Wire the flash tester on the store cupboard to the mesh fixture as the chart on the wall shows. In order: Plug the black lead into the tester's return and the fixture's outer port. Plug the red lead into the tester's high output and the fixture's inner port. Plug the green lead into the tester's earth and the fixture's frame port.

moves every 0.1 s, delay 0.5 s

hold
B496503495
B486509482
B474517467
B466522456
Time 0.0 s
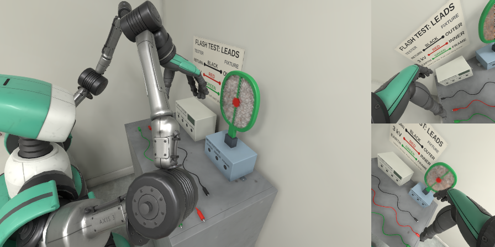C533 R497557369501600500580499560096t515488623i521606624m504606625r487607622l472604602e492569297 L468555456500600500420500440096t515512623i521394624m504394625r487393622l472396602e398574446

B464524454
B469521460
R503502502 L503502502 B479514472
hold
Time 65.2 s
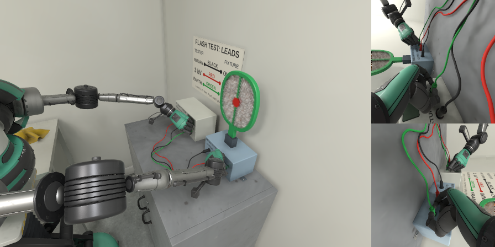C533 R539641382565568533454500589003t520534607i519558607m507545562r489543556l478542551e464569300 L507641448562572531455500590003t520467607i519443607m507454562r490456556l478458551e388590442

Rt499518489i503484489 Lt500482489i504517489
Rt500507497i501494497 Lt500493497i501506497
Rt500499500i500501500 Lt500501500i500499500
Rt501498500 Lt500502500
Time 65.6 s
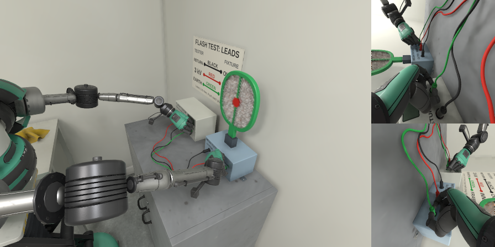C533 R539641382565568533455500589003t520534607i519558607m507545562r489543556l478542551e464568300 L507641448562572531455500589003t520467607i518443608m507454562r490456556l478458551e387590443

Rt501497500i500502500 Lt500503500i500498500
Rt501497500i500503500 L500500500t501503500i500498500
Rt500495500i499506500m500499502r500499501l500499501 Lt500504500i499494500m500501502r500501501l500501501
Rt498497500i499505500m500499506r500500503l500500503 Lt499502500i499494500m500502506r500500503
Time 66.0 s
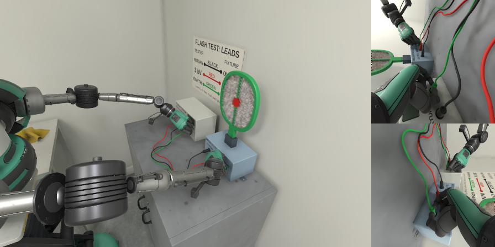C533 R539641382565568533455500589003t519533607i519558608m507545562r489543556l478542551e464568300 L507641448562572531455500589004t519467607i518443608m507454562r490456556l478458551e387590443

Rt498499500r500499504l500499504 Li499496500m500502507r500501504l500501504
Rt498501500m500500506r501497505l501497504 Lt498499499i500499500m500502508r500502507
Rm500500506r500498506l501498505 Lm500500506l501501506
Rr500500504l500500503 Lm500500505r500500503
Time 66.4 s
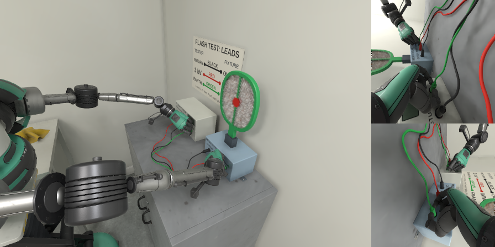C533 R539641382565569533454500589007t520530607i519560608m507545562r489543556l478542551e464568300 L507641448562572531455500589008t520470607i518440608m507454562r490456556l478458551e387590443

R500499499m500499504r500501503l500501503 L499498499r500500502l501501504
R498493499r500500502l500500502 L498493499r500500502
R496486498l501500501 L496486498r500501502l500500502e495489507
R491479495l501499501 L491479495l500500501e489484512
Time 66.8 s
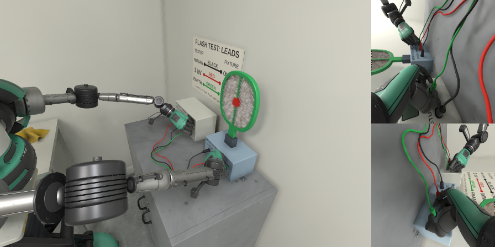C533 R539641383565568533454500589011t518528607i518565608m507544569r490541561l478540555e464568300 L507641448562572531455500589010t518471607i517435608m507457570r490458562l478460554e387590443

R485474492 L485474492r500501501e482481516
R479468488 L478469488e476478519
R475465486 L474465486e473476519
R475468487 L474468487e473478516
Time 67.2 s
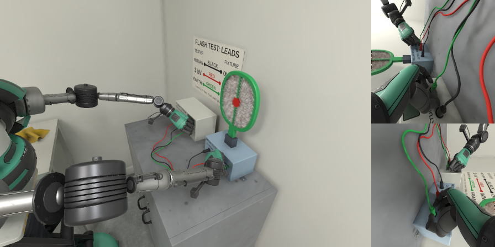C533 R538640382565568533454500589010t518529607i518565608m507543574r490541565l478540559e464565298 L506639448562572531455500589010t517470606i518435608m507457574r490459565l479461559e386588445

R478473489 L478472488499501501500e479482511
R484481491 L484480491e484487507
R490487495501500500500 L490486494
R495495498 L495493497
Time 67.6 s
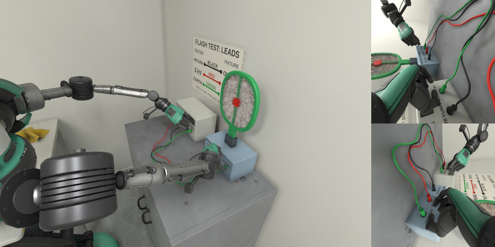C533 R531628378565568533455500589010t518529607i518565608m507543574r490541566l479539560e461552288 L499627444562572532455500589010t517470606i518435608m507457574r490460566l479461560e376579452

hold
R500499500
R500499500
hold
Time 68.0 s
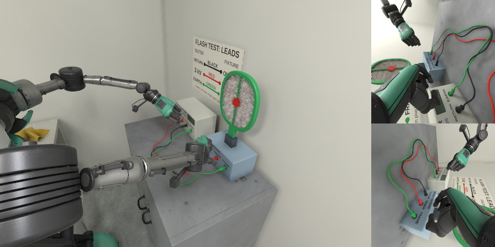C533 R522618374565568533454500589010t518529607i518565608m507543574r490541566l479539560e458545280 L490617440562572531455500589010t517470606i518435608m507457574r490460566l479461560e368573456

hold
hold
hold
hold
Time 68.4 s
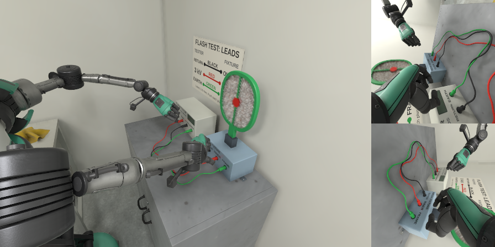C533 R522617374565568534454499589010t518529607i518565608m507543574r490541566l479539560e458544279 L490616439562572531455500589010t517470606i518435608m507457574r490460566l479461560e368572456

hold
hold
hold
hold
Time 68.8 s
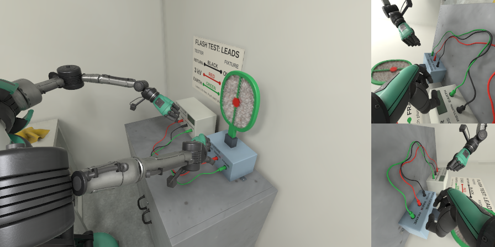C533 R522617374565568534454499589010t518529607i518565608m507543574r490541566l479539560e458544279 L490616439562572531455500589010t517470606i518435608m507457574r490460566l479461560e368572456

hold
hold
hold
hold
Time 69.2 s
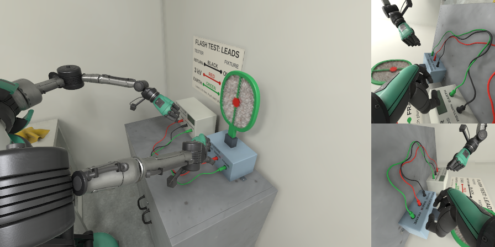C533 R522617374565568534454499589010t518529607i518565608m507543574r490541566l479539560e458544279 L490616439562572531455500589010t517470606i518435608m507457574r490460566l479461560e368572456

done
